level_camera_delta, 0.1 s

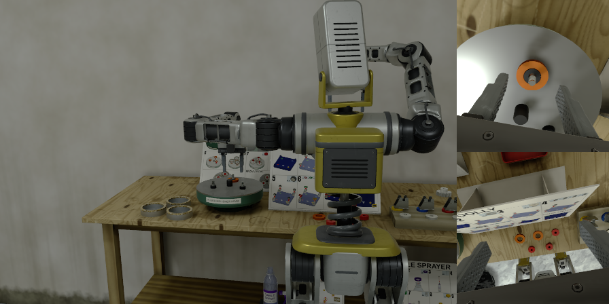R 449 212 1705, 0 100 1, 99 0 -17, 110. L 5 457 1769, 0 100 0, 98 0 -17, 60. Base. Camera 594, -1 21 98, 100 3 0

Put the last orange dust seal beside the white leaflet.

R500500500 L500518500
